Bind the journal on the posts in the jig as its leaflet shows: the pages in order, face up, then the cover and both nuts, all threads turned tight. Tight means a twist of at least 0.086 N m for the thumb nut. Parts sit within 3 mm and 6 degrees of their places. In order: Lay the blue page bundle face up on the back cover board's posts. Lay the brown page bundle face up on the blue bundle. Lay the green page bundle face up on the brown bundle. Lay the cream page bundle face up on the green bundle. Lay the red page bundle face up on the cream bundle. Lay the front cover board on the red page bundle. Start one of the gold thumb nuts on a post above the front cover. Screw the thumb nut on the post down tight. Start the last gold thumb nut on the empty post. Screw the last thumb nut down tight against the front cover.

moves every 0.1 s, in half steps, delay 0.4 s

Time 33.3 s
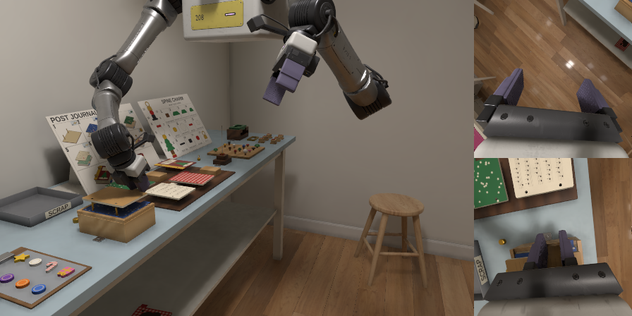C516 R431590490521585549592501460023e401518539 L519520430459583462484534593094e587527495

R500504500504500498500
R500508500507500495500
R501512498509500496500
R498512499509500496500
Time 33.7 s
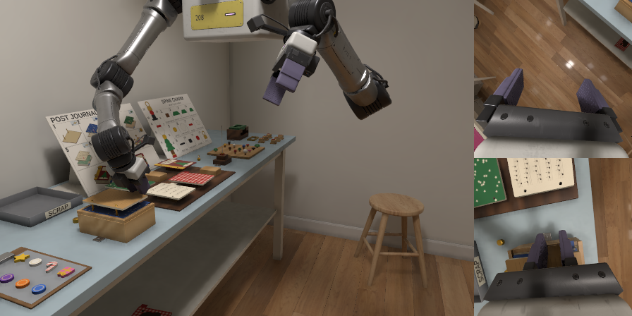C516 R431591490521585549592501460023e401518539 L519520430459583462484534593094e587527495

R500508500508500498500
R500506500505500499510
R500504500
hold
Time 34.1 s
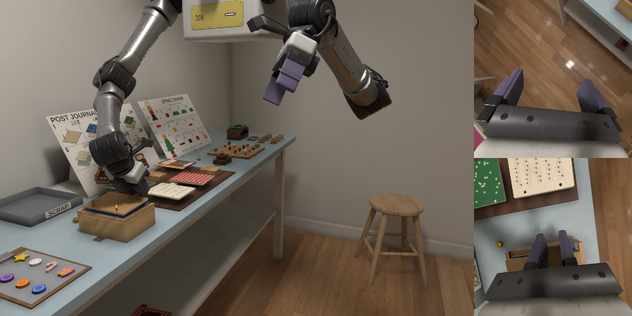C516 R431593490524580554592500460023e405518535 L519520430460583462484534593094e587527495

hold
hold
hold
R492490518500500500503
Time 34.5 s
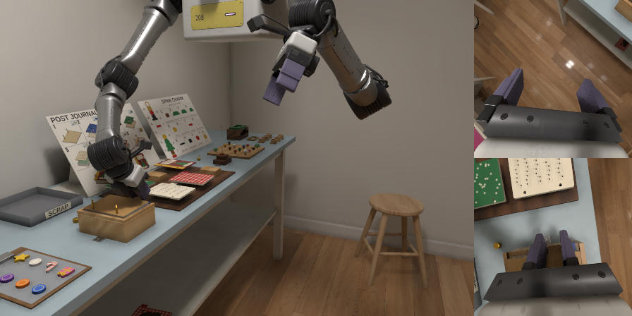C516 R431594490525579556591500460033e407518534 L519520430460583462484534593094e587527495

R483480541
R471478569
R467482588497500501500e434508593
R463488599e438504603
R461494602497498501500e442496600
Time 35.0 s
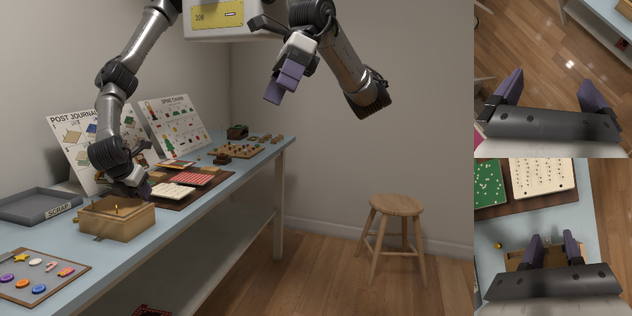C516 R430592492524579556592500460036e402518539 L519520430460583462484534593094e587527495

R460496600497498501500e448490597
R460498600497500501500
R460500600497500501500
R463502594497500501500
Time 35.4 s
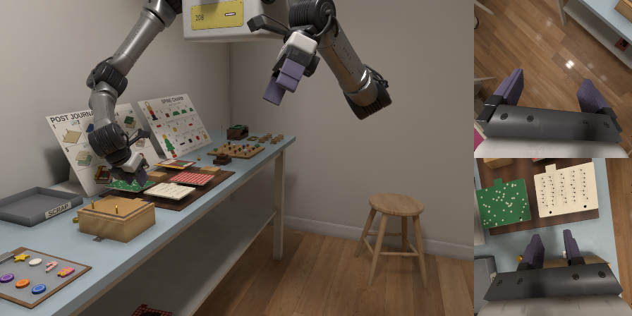C516 R423589512524580555592500460036e388519560 L519520430459583462484534593094e587527495

R469504584497500501500
R475506571497500501500
R482508550497498501500
R489510531
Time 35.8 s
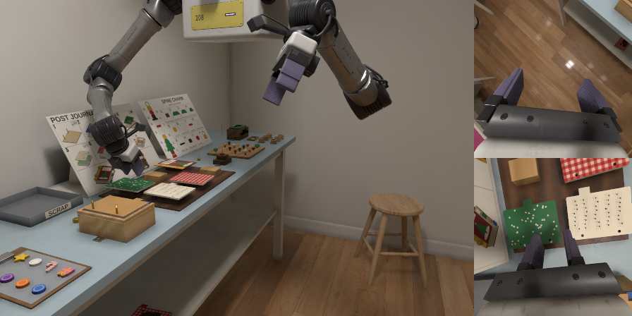C516 R415589533522582552592500461036e379514581 L519520430459583462484534593094e587527495

hold
R499502502
hold
hold
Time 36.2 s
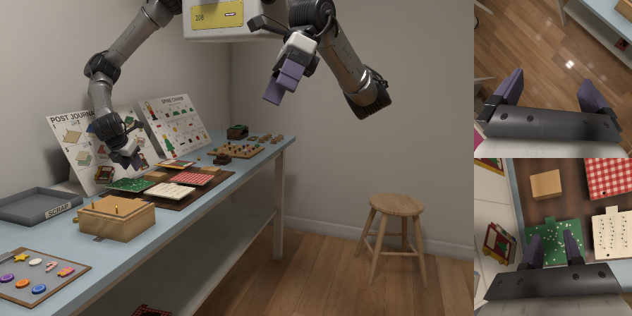C516 R410590546522583551592500461036e376511590 L519520430459583462484534593094e587527495

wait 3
R505512515
R512526528
R518534541
R517536542499500502500
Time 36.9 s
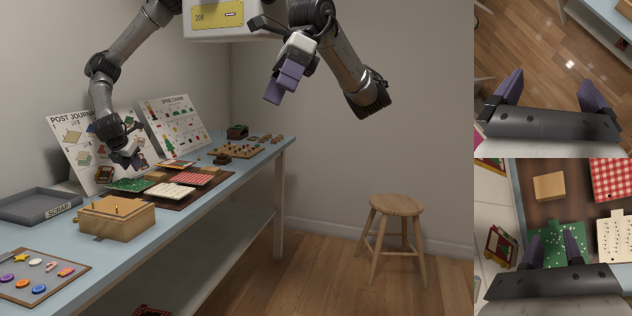C516 R410591548521583551592500461036e376511591 L519520430459583462484534593094e587527495

R514536536
R511532525
R506526513
R503520506
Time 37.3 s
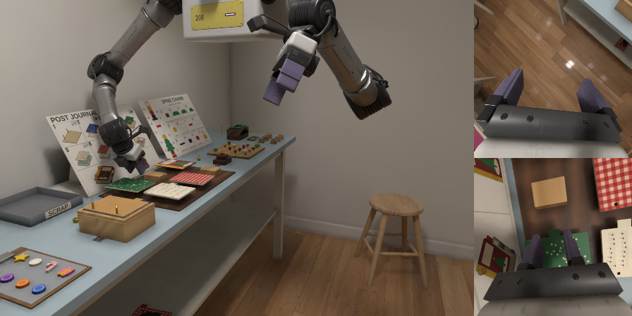C516 R413597555521584551592500462036e378513595 L519520430459583462484534593094e587527495

R501512503
hold
hold
R501498498500500500464
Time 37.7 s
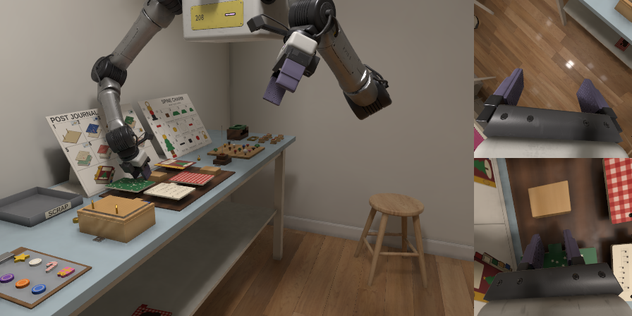C516 R414603559521584551592500461036e380514596 L519520430460583462484534593094e587527495

hold
R500500500
hold
hold
hold
